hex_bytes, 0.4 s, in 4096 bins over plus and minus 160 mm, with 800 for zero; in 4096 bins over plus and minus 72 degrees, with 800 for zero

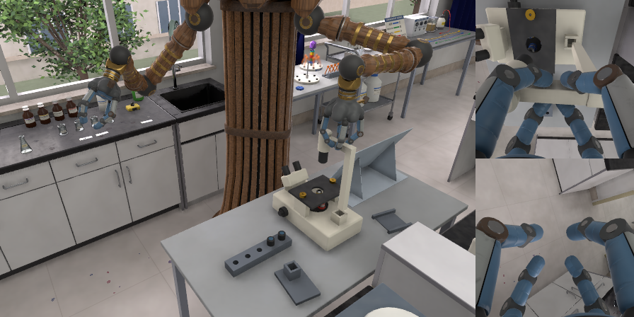R -565 603 1269, -35 71 -61, -91 -10 40, 50, tips 0 -35 179, 35 0 179, 0 35 179, -35 0 179. L 358 659 1176, -1 100 1, 99 2 -17, 28, tips 0 24 178, 22 4 176, -3 -23 177, -22 -6 176. Base. Camera 1073, -1 52 85, 100 2 0

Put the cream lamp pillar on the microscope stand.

8067FD810800800800BE88008008008008008008008008008008008008118068A97FF806824EF3800800800800800800800800800800800800800800800
